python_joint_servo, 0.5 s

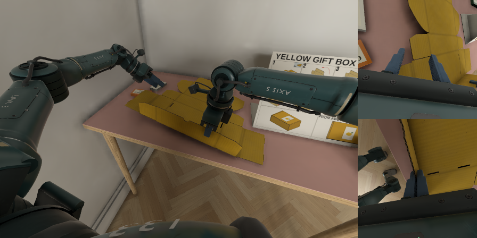R joints 97 3 -97 79 -82 79 -12, 460 81 78, 3 10 -99, 100 -5 3, 2. L joints 90 49 -97 45 -42 65 -33, 650 378 102, 42 -57 -70, -39 -81 43, 54. Torso joints 299. Base. Head 24 41. Camera 106 34 435, 69 30 -65, 40 -92 0
right.servo_j([1.692, 0.051, -1.692, 1.378, -1.434, 1.374, -0.208])
right.gripper.move(0.002)
left.servo_j([1.576, 0.863, -1.701, 0.780, -0.741, 1.129, -0.578])
left.gripper.move(0.054)
torso.move(0.299)
base.move(0.000, 0.000, 0.000)
head.move(0.411, 0.714)

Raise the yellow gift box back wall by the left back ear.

right.servo_j([1.689, 0.058, -1.688, 1.382, -1.431, 1.369, -0.210])
right.gripper.move(0.000)
left.servo_j([1.485, 0.790, -1.685, 0.748, -0.731, 1.056, -0.616])
